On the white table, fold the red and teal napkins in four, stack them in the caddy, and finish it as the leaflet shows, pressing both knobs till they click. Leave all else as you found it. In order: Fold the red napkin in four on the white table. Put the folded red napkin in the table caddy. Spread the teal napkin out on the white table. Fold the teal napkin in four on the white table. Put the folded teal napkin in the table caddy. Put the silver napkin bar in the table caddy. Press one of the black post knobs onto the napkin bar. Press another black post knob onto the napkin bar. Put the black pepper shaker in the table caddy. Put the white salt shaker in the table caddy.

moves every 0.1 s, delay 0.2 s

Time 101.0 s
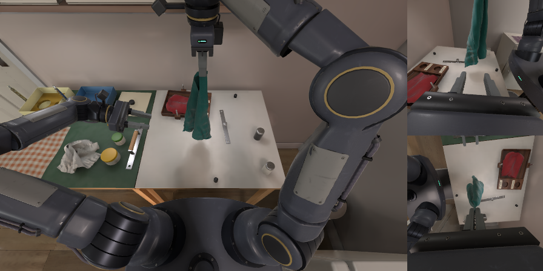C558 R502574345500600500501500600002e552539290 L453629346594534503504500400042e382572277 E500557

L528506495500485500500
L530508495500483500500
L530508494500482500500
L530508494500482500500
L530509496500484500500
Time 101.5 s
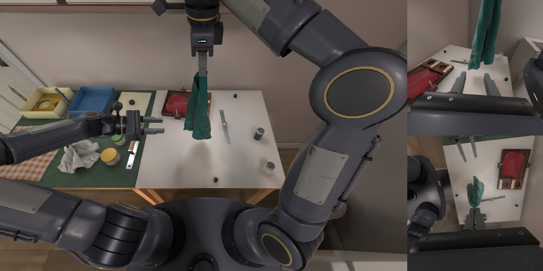C558 R502574345500600500501500600002e552539290 L466633343590534528530499405042e381570270 E500557

L529510499500487500500
L527509505500492501500
L524509509
L519507509
L513505507
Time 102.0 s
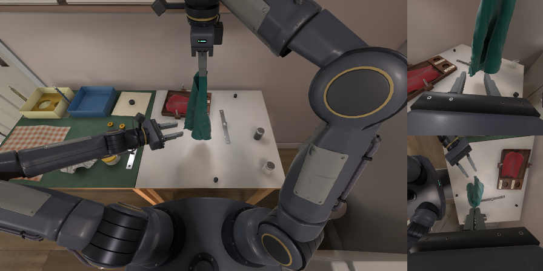C558 R502575345500600500501500600002e552539290 L482639345583534545548499412042e375586276 E500557

L507502503
hold
hold
L501499499500500500460
L501499499500500500460
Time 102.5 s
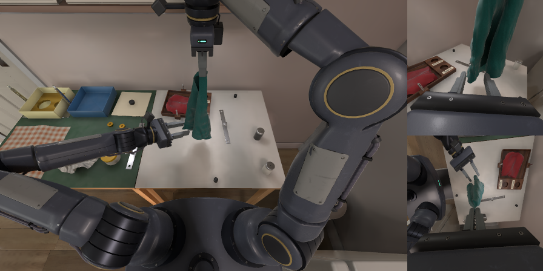C558 R502574345500600500501500600002e552539290 L484640346583534545548499412042e375589281 E500557

L501499499500500500460
hold
L501499499501500500462
hold
hold
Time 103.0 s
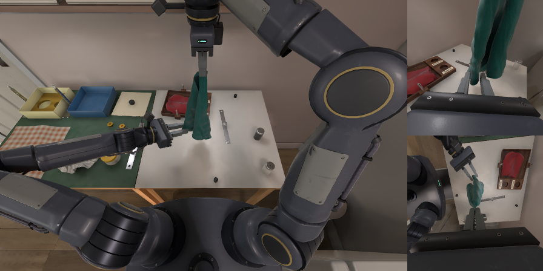C558 R502574345500600500501500600002e552539290 L484640346583534545548500412009e375590281 E500557

hold
hold
hold
hold
hold
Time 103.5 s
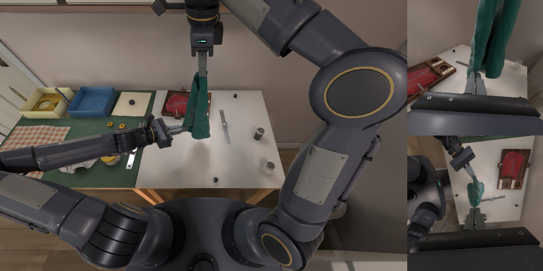C558 R502575345500600500501500600002e552539290 L484640346583534545548500412002e375590281 E500557

hold
hold
hold
hold
hold
hold
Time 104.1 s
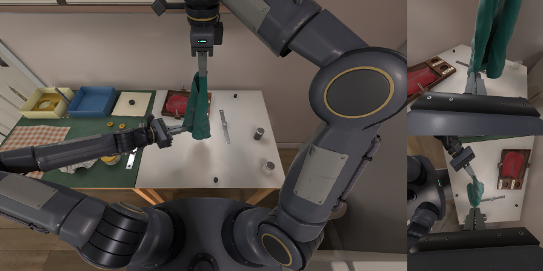C558 R502574345500600500501500600002e552539290 L484640346583534545548500412002e375590281 E500557

hold
hold
R501501497 L498498497499500502500
R501504495 L495495495498501505500
R502508491 L490492491498503509500
R503512488 L486489488497505512500
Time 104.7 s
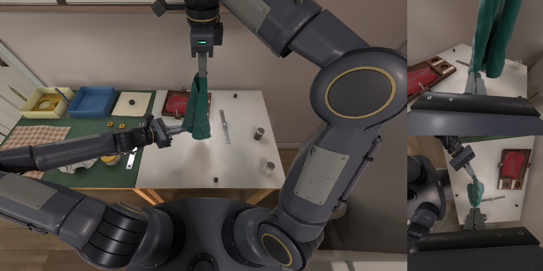C558 R502576344500600500501500600002e553538289 L483638345581539544547501412002e377583279 E500557

R503514486 L483486486496506515500e554417477
R502516485 L481485486496507517500
R501516485 L479484485496507518500
R501515485 L478485485495506517500
R501515486 L478485485495506517500
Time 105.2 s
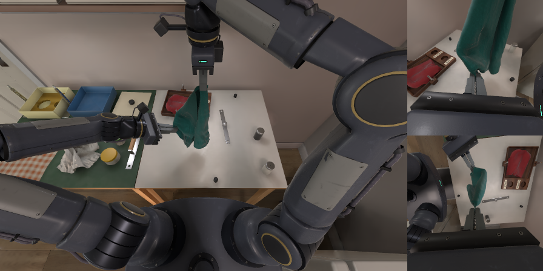C558 R502583338500600500501500600002e558536284 L473632339572561532536506407002e403545266 E500557

R501516486 L478485485495507518500
R501515486 L479485486495507517500
R501515485 L478485486496507517500
R501515485 L478484485496507518500
R502515485 L479484485495506518500
